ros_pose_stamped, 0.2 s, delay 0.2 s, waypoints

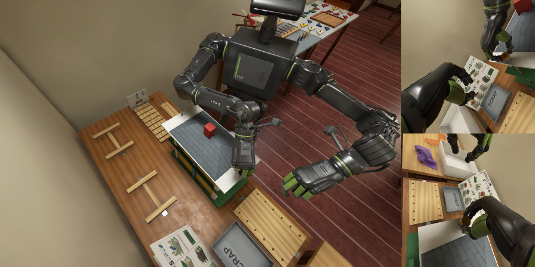R 525 140 326, 0 1 -100, 88 47 0, 22, tips 15 28 124, 24 65 125, 6 64 125, -10 43 56, -22 42 51. L 566 290 410, 30 -5 -95, -58 78 -23, 21, tips 15 -29 124, 24 -64 126, 7 -65 125, -10 -41 66, -22 -39 60. Base. Camera 851 114 939, -52 -24 -82, -47 88 4
right_pose: {position: {x: 0.5254, y: 0.1404, z: 0.3257}, orientation: {x: -0.513, y: -0.859, z: -0.004, w: 0.003}}
right_gripper: {position: 0.0217}
right_thumb: {thumb_x: 0.0151, thumb_y: 0.0276, thumb_z: 0.1243}
right_index: {index_x: 0.0237, index_y: 0.0649, index_z: 0.1249}
right_middle: {middle_x: 0.0064, middle_y: 0.0636, middle_z: 0.1246}
right_ring: {ring_x: -0.0102, ring_y: 0.0431, ring_z: 0.0561}
right_little: {little_x: -0.0220, little_y: 0.0420, little_z: 0.0512}
left_pose: {position: {x: 0.5665, y: 0.2904, z: 0.4103}, orientation: {x: -0.324, y: 0.933, z: -0.074, w: 0.137}}
left_gripper: {position: 0.0207}
left_thumb: {thumb_x: 0.0150, thumb_y: -0.0289, thumb_z: 0.1240}
left_index: {index_x: 0.0237, index_y: -0.0644, index_z: 0.1256}
left_middle: {middle_x: 0.0067, middle_y: -0.0648, middle_z: 0.1253}
left_ring: {ring_x: -0.0101, ring_y: -0.0405, ring_z: 0.0661}
left_little: {little_x: -0.0216, little_y: -0.0387, little_z: 0.0598}
base: {forward: 0.0000, left: 0.0000, turn_left: 0.000}

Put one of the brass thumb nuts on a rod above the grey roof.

right_pose: {position: {x: 0.5249, y: 0.1418, z: 0.3235}, orientation: {x: -0.516, y: -0.856, z: -0.004, w: 0.009}}
right_gripper: {position: 0.0067}
right_thumb: {thumb_x: 0.0162, thumb_y: 0.0405, thumb_z: 0.1210}
right_index: {index_x: 0.0230, index_y: 0.0604, index_z: 0.1240}
right_middle: {middle_x: 0.0061, middle_y: 0.0560, middle_z: 0.1213}
right_ring: {ring_x: -0.0107, ring_y: 0.0427, ring_z: 0.0556}
right_little: {little_x: -0.0213, little_y: 0.0412, little_z: 0.0518}
left_pose: {position: {x: 0.5668, y: 0.2908, z: 0.4098}, orientation: {x: -0.323, y: 0.933, z: -0.073, w: 0.137}}
left_gripper: {position: 0.0208}
left_thumb: {thumb_x: 0.0150, thumb_y: -0.0281, thumb_z: 0.1241}
left_index: {index_x: 0.0237, index_y: -0.0652, index_z: 0.1256}
left_ring: {ring_x: -0.0102, ring_y: -0.0407, ring_z: 0.0659}
left_little: {little_x: -0.0211, little_y: -0.0388, little_z: 0.0593}
base: {forward: -0.0001, left: -0.0006, turn_left: 0.001}
